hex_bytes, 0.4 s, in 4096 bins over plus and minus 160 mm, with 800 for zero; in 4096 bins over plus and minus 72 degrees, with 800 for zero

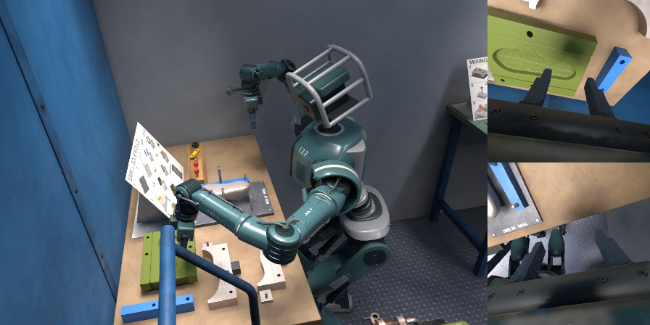R -27 771 1459, 0 100 0, -7 0 100, 78. L -262 876 877, -25 97 -4, 15 0 -99, 52. Base. Camera 1818, -5 55 83, 100 8 0

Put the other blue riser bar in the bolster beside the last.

8008008008008008004B864ABE8AA27F87C37F67E3800800800
